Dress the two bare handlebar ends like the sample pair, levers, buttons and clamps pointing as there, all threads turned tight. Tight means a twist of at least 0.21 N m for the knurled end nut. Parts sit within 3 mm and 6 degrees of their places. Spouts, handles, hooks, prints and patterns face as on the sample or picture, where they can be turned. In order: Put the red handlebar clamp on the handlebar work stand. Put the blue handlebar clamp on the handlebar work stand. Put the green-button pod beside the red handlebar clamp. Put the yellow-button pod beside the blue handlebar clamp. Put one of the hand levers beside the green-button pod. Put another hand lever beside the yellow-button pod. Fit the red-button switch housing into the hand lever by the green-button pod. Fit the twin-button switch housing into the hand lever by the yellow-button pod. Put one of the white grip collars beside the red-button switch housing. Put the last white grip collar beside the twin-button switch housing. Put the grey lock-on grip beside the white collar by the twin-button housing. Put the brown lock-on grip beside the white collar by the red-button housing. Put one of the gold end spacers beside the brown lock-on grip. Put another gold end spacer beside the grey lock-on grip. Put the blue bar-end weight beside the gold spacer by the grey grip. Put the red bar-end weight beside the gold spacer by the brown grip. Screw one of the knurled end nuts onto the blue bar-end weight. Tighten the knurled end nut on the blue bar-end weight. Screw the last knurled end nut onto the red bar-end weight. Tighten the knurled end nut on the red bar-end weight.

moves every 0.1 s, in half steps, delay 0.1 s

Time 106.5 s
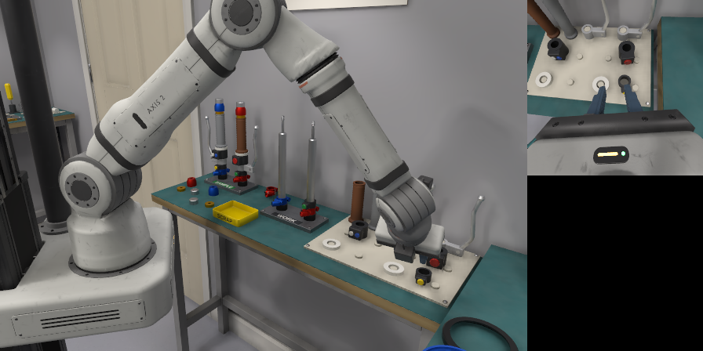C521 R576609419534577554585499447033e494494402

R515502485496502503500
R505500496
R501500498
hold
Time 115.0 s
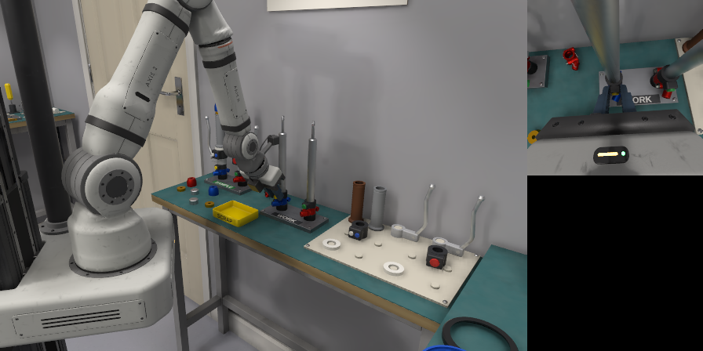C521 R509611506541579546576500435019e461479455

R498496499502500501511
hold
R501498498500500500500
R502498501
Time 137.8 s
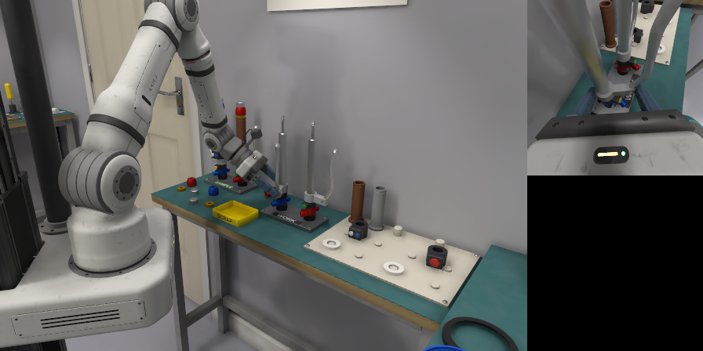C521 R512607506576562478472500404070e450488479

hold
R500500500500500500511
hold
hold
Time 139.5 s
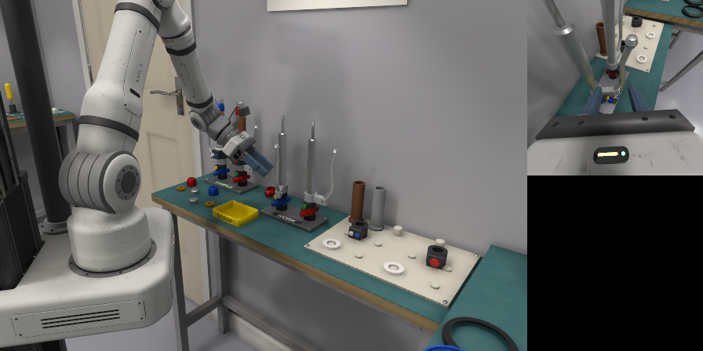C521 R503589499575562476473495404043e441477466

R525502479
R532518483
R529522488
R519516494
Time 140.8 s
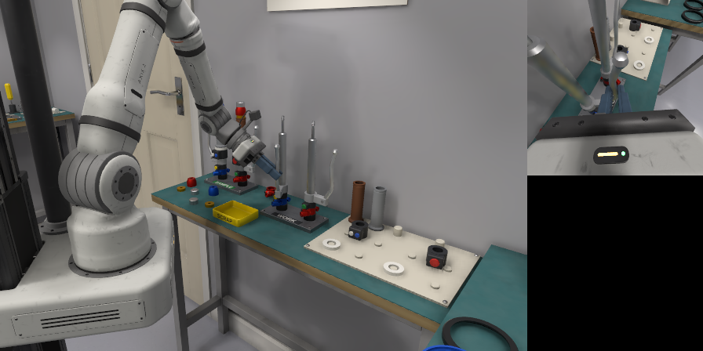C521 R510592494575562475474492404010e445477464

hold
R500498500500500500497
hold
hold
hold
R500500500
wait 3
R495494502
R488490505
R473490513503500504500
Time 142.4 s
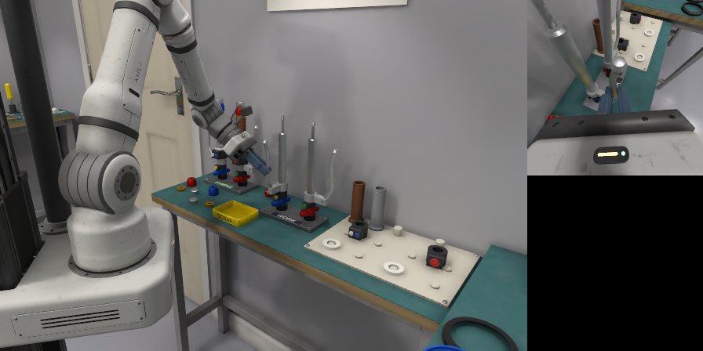C521 R502590500572565475473493404010e441476464

R485500558511498501500
R497500560510498499500
R507498558508500498500
R515498549508500498500
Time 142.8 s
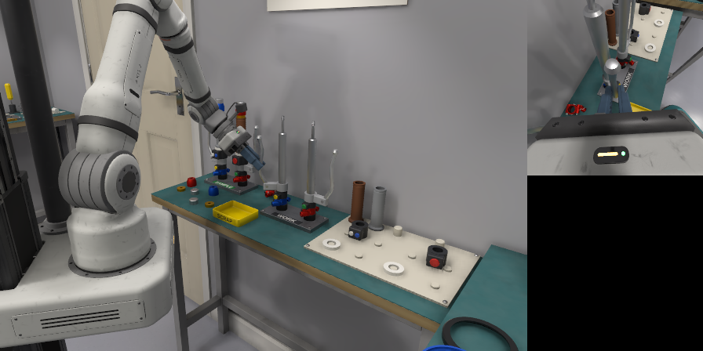C521 R499590512571567479474499404010e439478468

R518498539506498497500
R517498527
R515500519503500499500
R507502508503500499500
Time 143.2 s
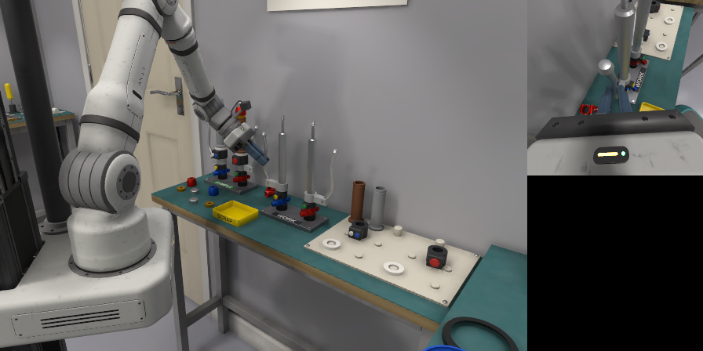C521 R502590519572567482473502404010e440481471

R503504504
hold
hold
hold
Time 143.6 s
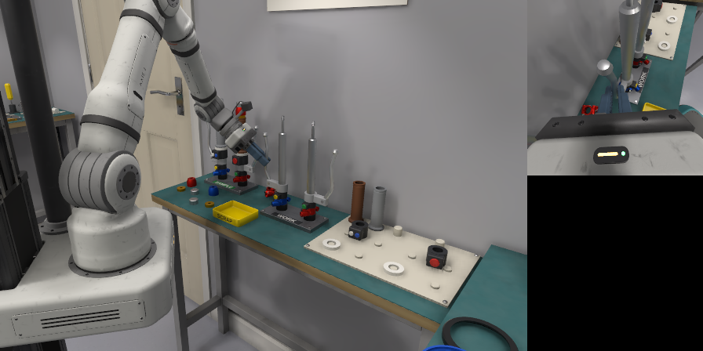C521 R503591520572567483474503404009e441481472

R498500499500500500510
hold
hold
hold
hold
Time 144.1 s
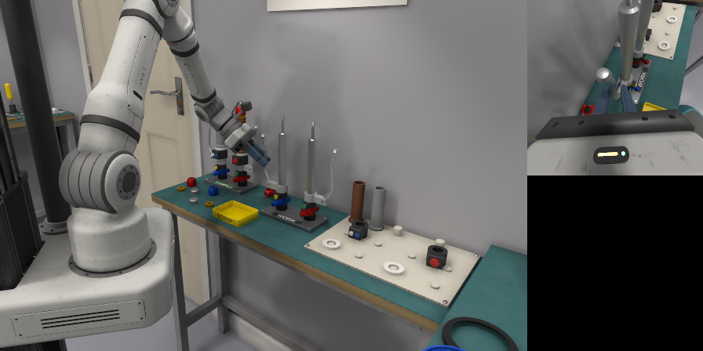C521 R502591520572567483474503404019e441481472

hold
R492492502
R482480504
R467462507501498498500
R459444509499494497528
R471420512497486489500
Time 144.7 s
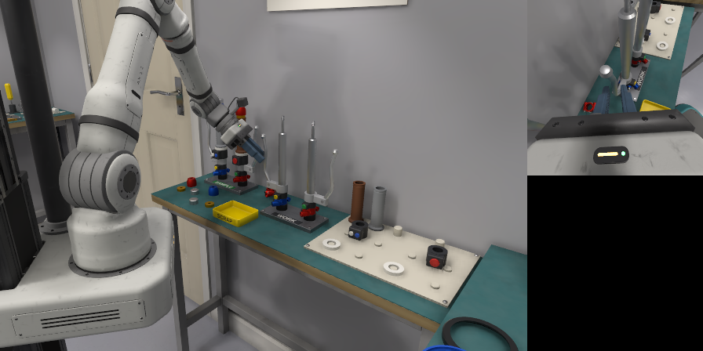C521 R499587521573567483474504403019e438479470

R497402510497476480500
R530390507496466470500
R555386503495460463500
R572390502496456461500
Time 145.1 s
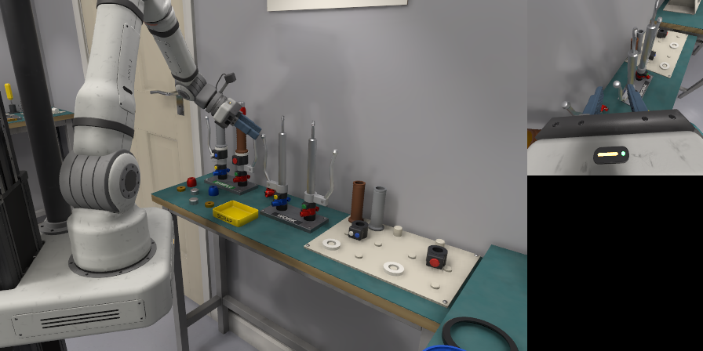C521 R497566523583556495492504400047e433472458

R577400496498456462500
R582420487501462469500
R587444474507468479500
R593478455514480494500
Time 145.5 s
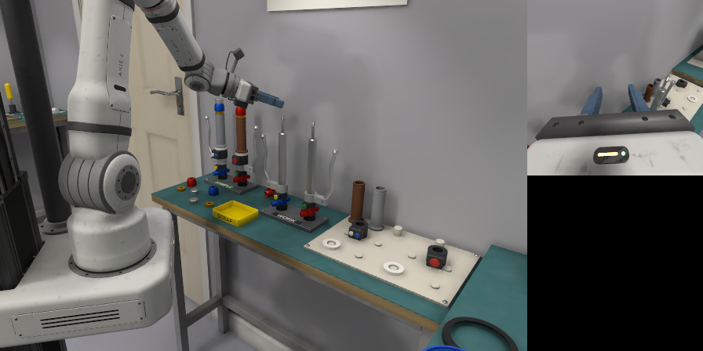C521 R514545522592532522523500403047e433467443

R597504439522492510500
R599524431525500520500
R599532426524504522500
R593532425519504519500
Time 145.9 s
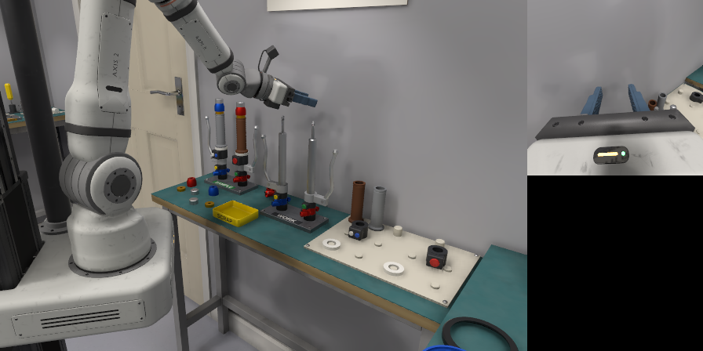C521 R534544510588532535531515406047e437466435

R585532430512500516500
R574532435506496510500
R564530441497492505500
R554530445492486502500
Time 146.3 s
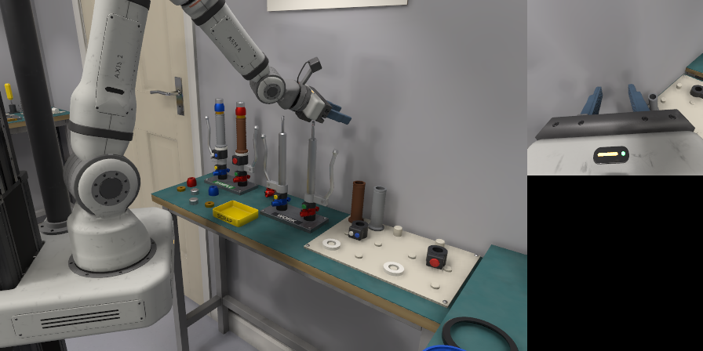C521 R553552495584538538529528408047e446467433

R549532447487484502500
R545540447485484503500
R543544446483482502500
R541552440483480502500
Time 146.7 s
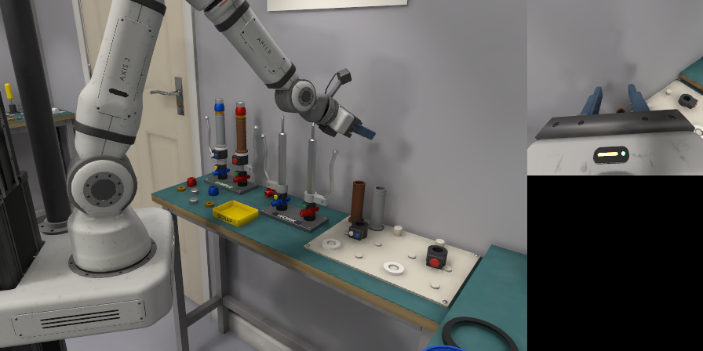C521 R564559483579544543538521410047e455470432

R542560434483478502500
R543568428483476502500
R544576424482472504500
R544582422484470505500
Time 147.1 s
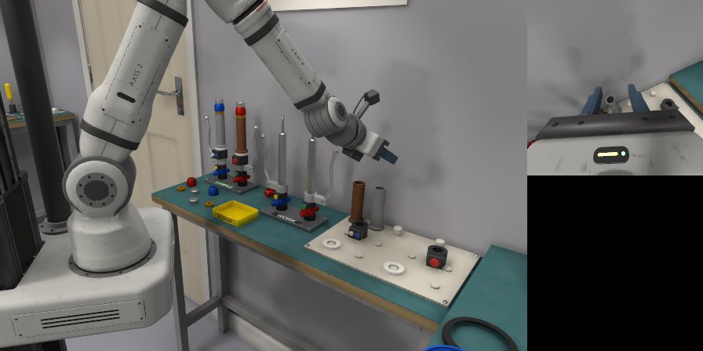C521 R573572469570551550552511415047e469475427

R544584419484468505500
R542582418484466505500
R542580418486466506500
R539576419486468504500
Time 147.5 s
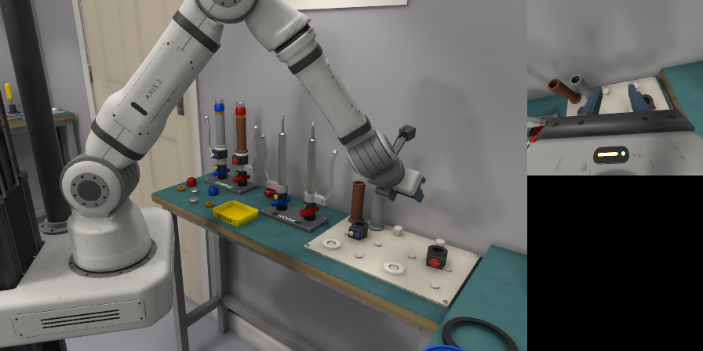C521 R583590451555560558571504429047e487486418

R535570423486470504500
R526554439488476505500
R519540456491482504500
R512524474495488502500
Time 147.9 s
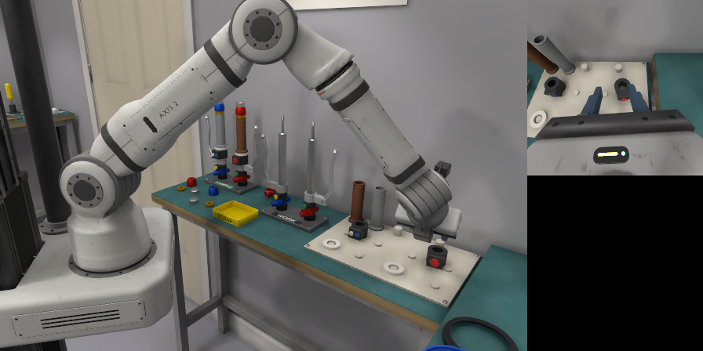C521 R590605435539568563584501446047e501501408

R506512485
R503504495498498499500
hold
hold
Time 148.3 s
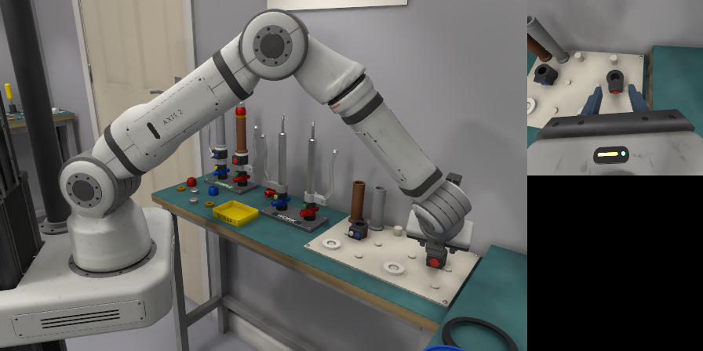C521 R592609431535569563587500451047e504505405

hold
hold
R501506503
R502514505500502500500
R506530510
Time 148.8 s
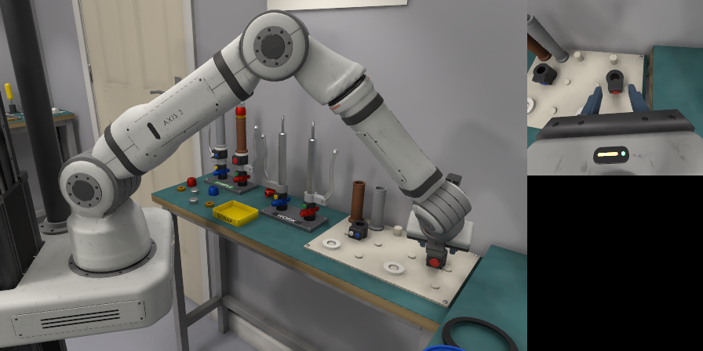C521 R592609431535570563587500451047e504505406

R506540514500502500500
R508544515
R507540513
R504530509
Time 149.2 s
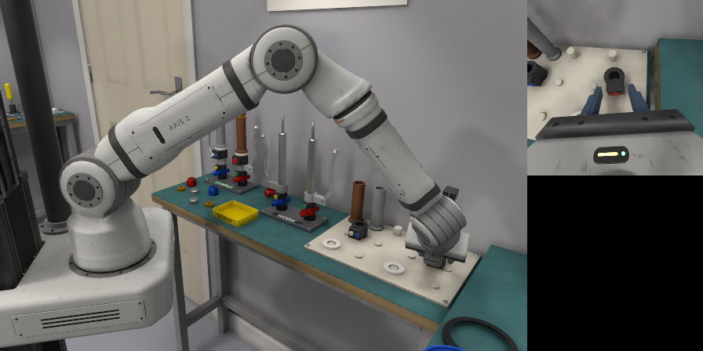C521 R594618434536570562587500450047e507510407

R503520506
hold
hold
hold
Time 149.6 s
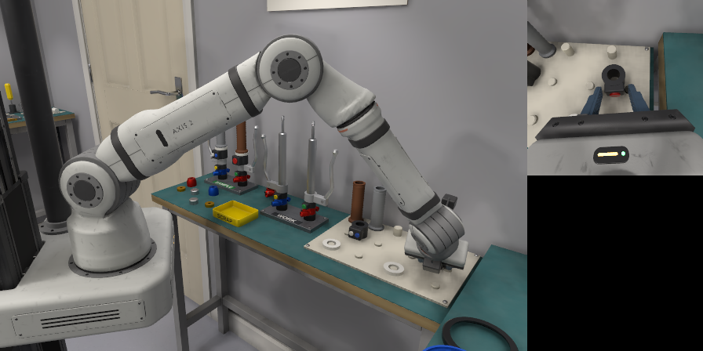C521 R594621435536570562587500450047e510514407

R500500500500500500476
hold
hold
hold
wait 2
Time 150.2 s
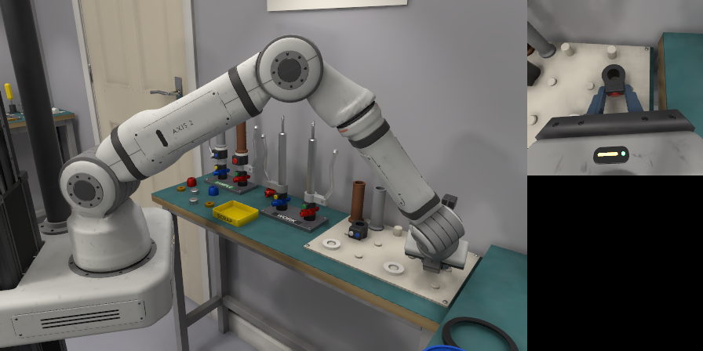C521 R595622435536570562587500450033e510514407

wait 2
R500486500
R499470502
R487446511
R474428522
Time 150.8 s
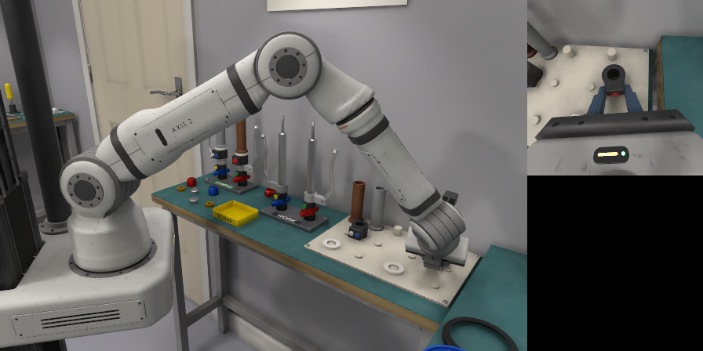C521 R595619435536570562587500450033e509512408

R454414539500502500500
R437410554499504502500
R428408561499504502500
R428408561501504503500
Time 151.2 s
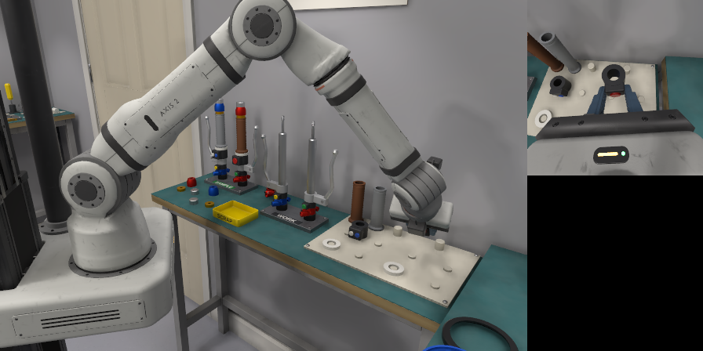C521 R585602443537570561586500448033e497496413

R428410561502504501500
R427410560500506500500
R424410561500506500500
R424412561500506500500
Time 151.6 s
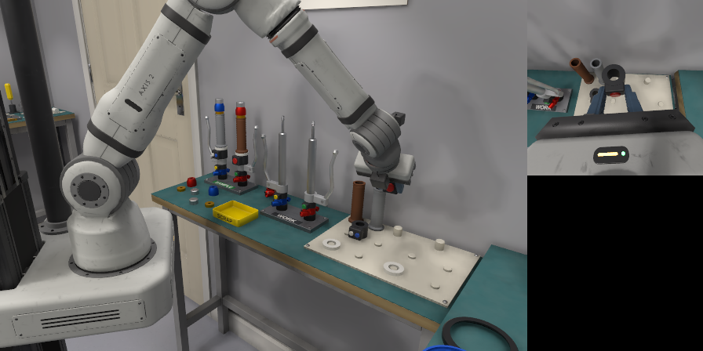C521 R570582457539570560583500445033e477479420

R424414561499506502500
R421416562502506501500
R419416561503508499500
R418420560503508499500
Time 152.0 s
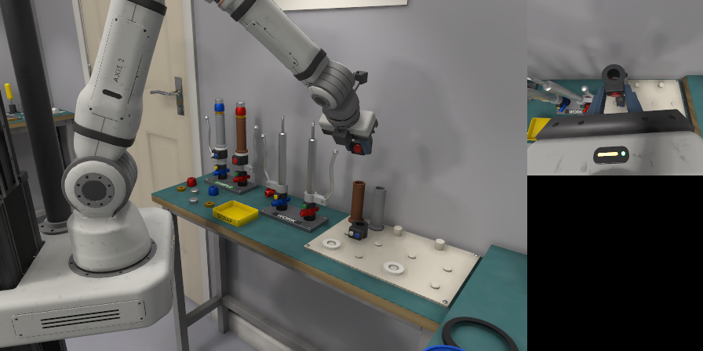C521 R553563470542570557580500440033e453468424

R418428560503506499500
R423440558503506499500
R434466546
R447488535500500500500
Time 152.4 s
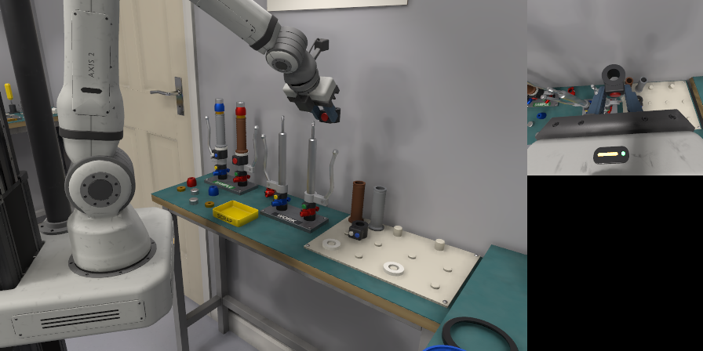C521 R535548483546569556577500436033e431464421

R468500521499500502500
R484504512
R494504506
hold
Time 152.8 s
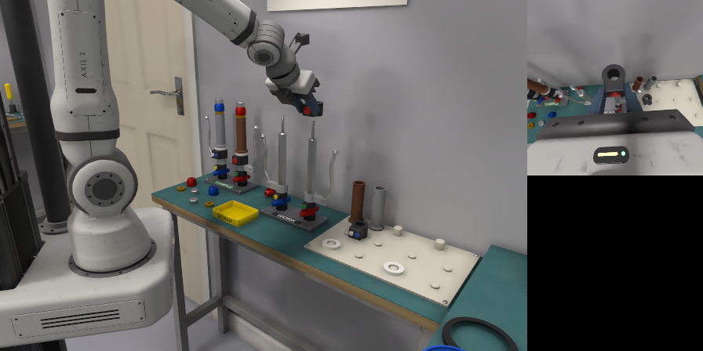C521 R527547488546569555576500435033e426464420

hold
hold
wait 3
R500510500
R501526498
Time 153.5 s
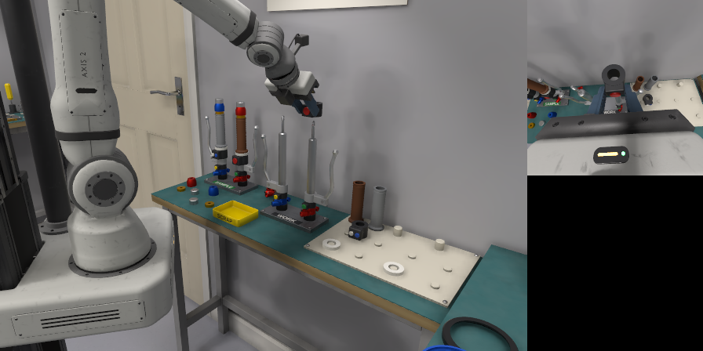C521 R527547489546569555576501435033e426464420

R501548498498502499500
R501562498
R500556500
R500542500
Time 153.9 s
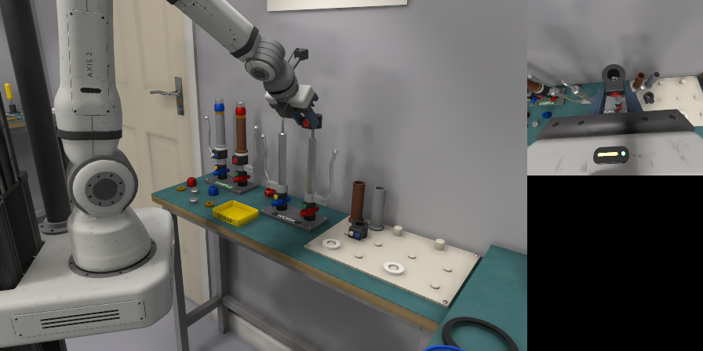C521 R528556489547570554576500435033e431464422

R498534499
R498538499
R500548500
R501562498
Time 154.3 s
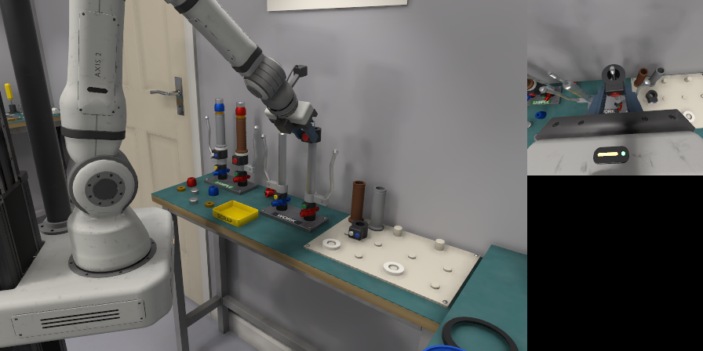C521 R527565489547569555576500435033e436465425

R498572499
R498580499
R501590498
R501594498
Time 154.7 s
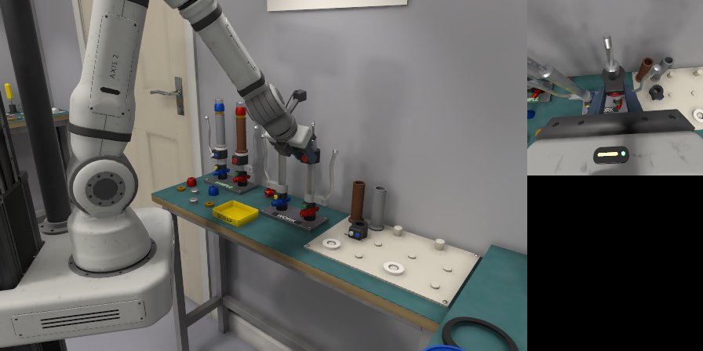C521 R527580489547569555576500435033e447467430

R499582497
R499562497
R498538499
R498520499
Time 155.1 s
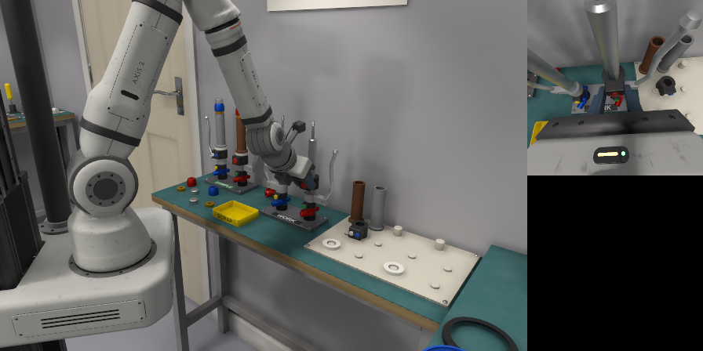C521 R528597489547569555576500435033e463474438

R498506499
hold
hold
hold
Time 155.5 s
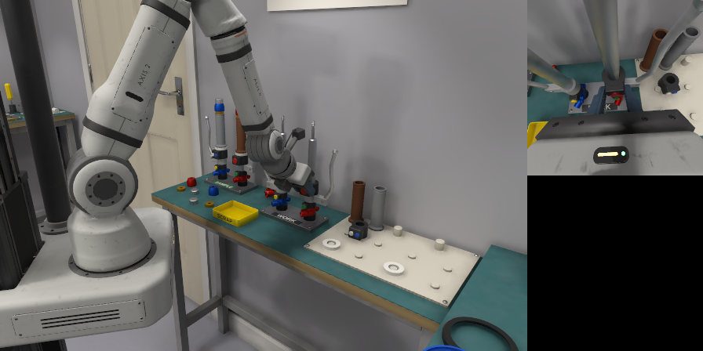C521 R527600489547569555576500435033e465475440

R499498497500500500511
hold
hold
R500498500
hold
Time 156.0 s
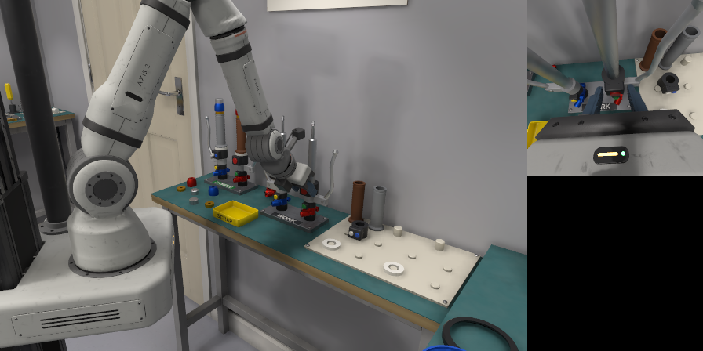C521 R527600489547569555576500435044e465475439

hold
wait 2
R494492494
R489484487
R482470474
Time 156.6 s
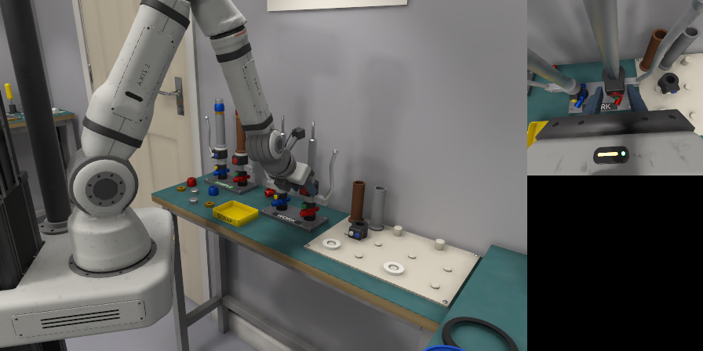C521 R527600489547569555576500435044e464475439

R479462464501498503503
R488466455501494503500
R504482450500492504500
R526502444498494508500
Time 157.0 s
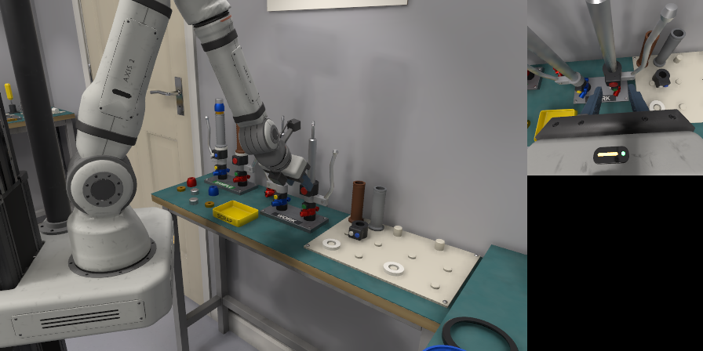C521 R523593481545570556577501436047e456470432

R545516438494496511500
R567532443491498509500
R586546455489500508500
R590552471488500505500
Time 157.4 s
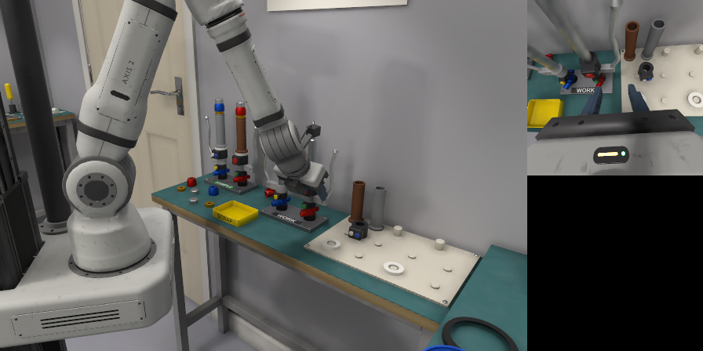C521 R532596469539574555579504439047e463472427

R583550481490500501500
R565538489494502499500
R548528496496502498500
R528516499
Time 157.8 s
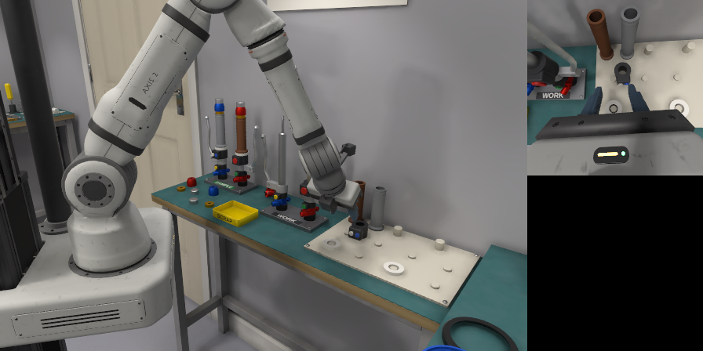C521 R550606464537579550579502439047e480481427

R514508499
R507502499
hold
hold
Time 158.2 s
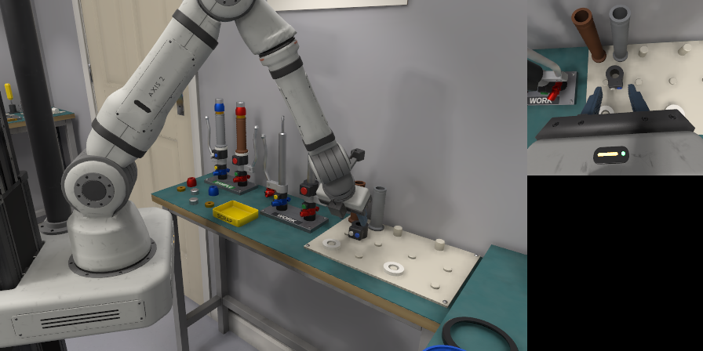C521 R554609464538579549579501438047e483484428

hold
hold
R501506503
R504514505
R509528509498498499500
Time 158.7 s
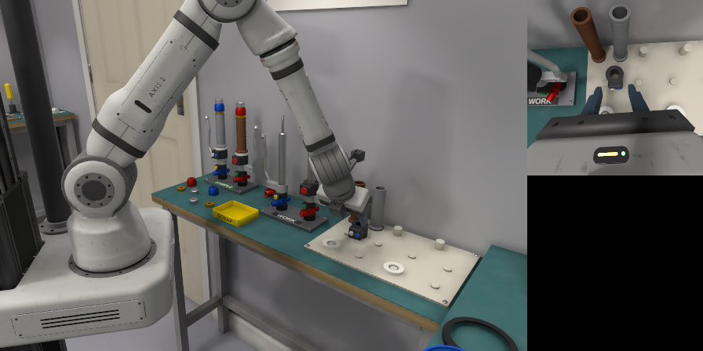C521 R554610464538579549579501438047e484484428

R510540515
R512544516500498500500
R511540513
R507528508
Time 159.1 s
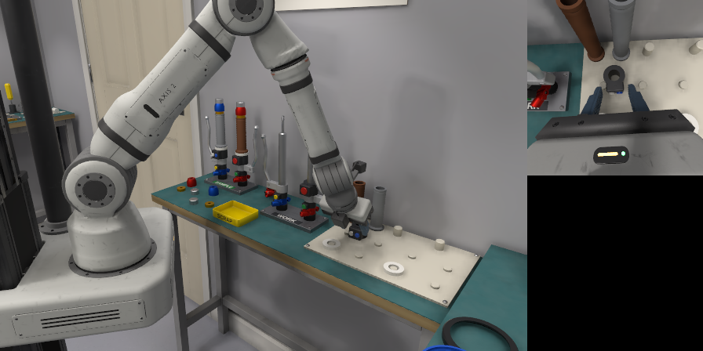C521 R557618467537579549580500440047e490490430

R503518506
R501508503
hold
hold
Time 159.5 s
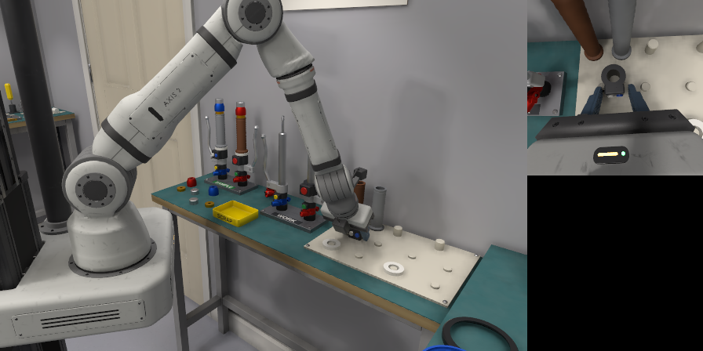C521 R558622468537579549580500439047e493493432

R500500500500500500477
R500500500
hold
hold
hold
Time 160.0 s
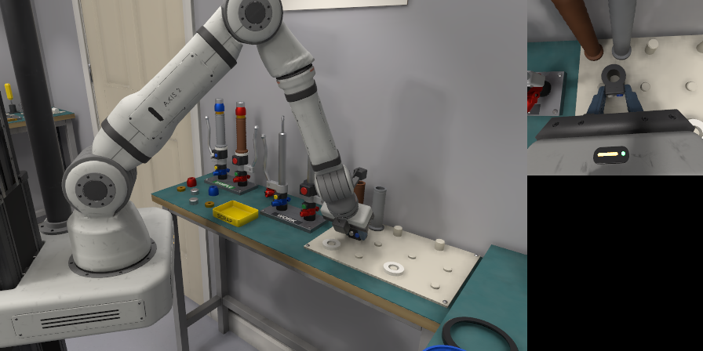C521 R558622468537579549580500439033e493493432

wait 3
R500486500
R500470500
R497446501
R495424502
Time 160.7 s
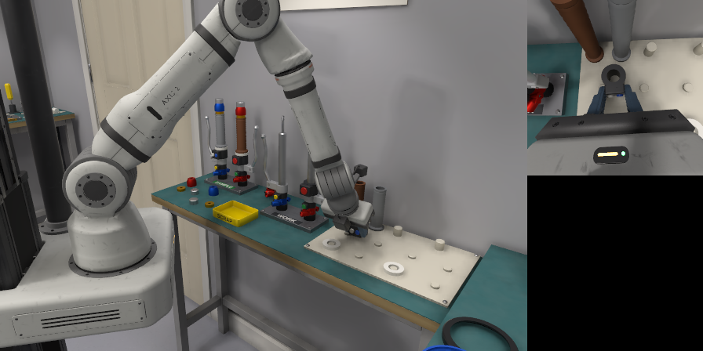C521 R558619468537579549580500439033e491491431

R494398503
R491380504
R488372505502502501500
R486372509
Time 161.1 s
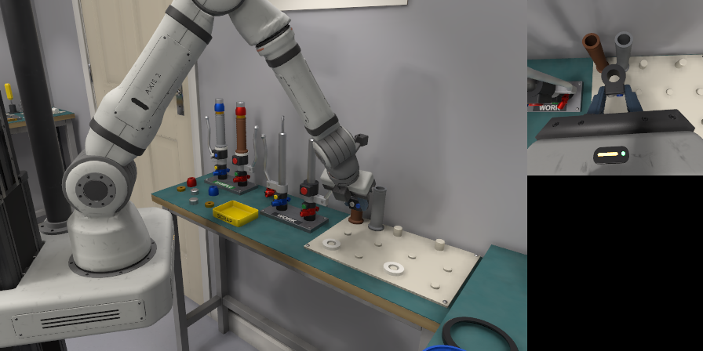C521 R556598469537579549580500439033e477480429

R481374515
R474378522501500498500
R462384536501498498500
R450394550503494499500
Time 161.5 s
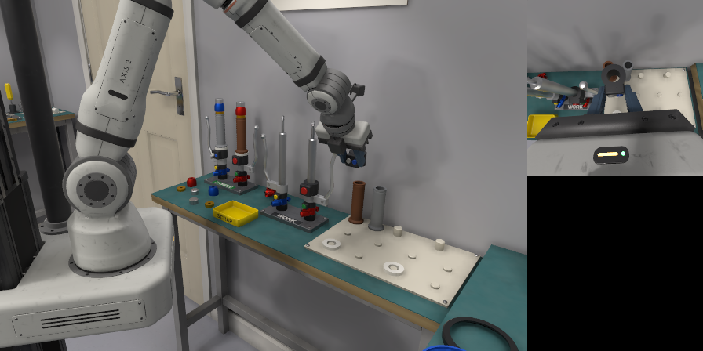C521 R552571472538579549579500439033e457470426

R438406560502492501500
R427420568502490501500
R415438573502488501500
R406458574502486501500
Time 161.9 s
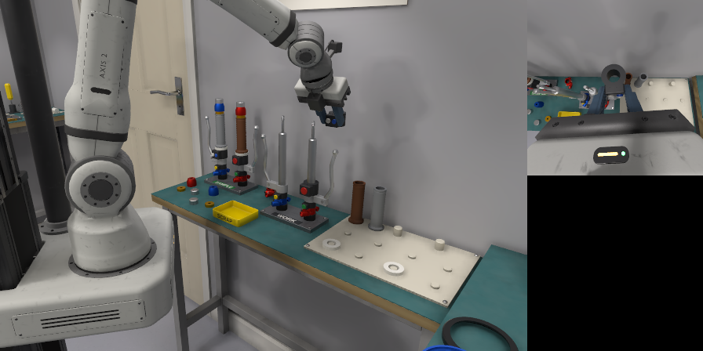C521 R539550484536578551582500443033e439465424

R403480570499484502500
R406498565497482501500
R424506552499484502500
R444504536500490500500
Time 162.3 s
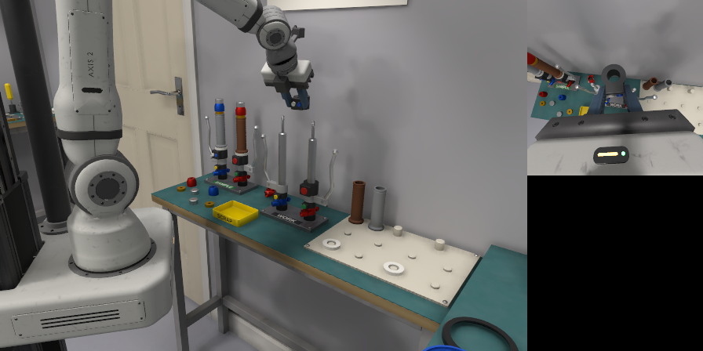C521 R519545499530579554588500452033e429464421

R466504520500494500500
R482502513
R494500506
hold
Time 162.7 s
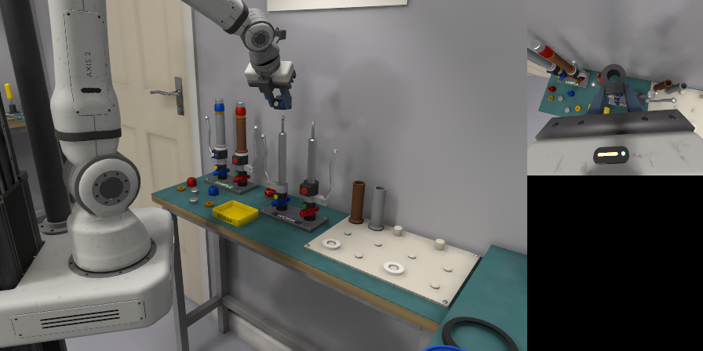C521 R510546505527579555590500457033e426464420

hold
hold
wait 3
R500512500
R499526497
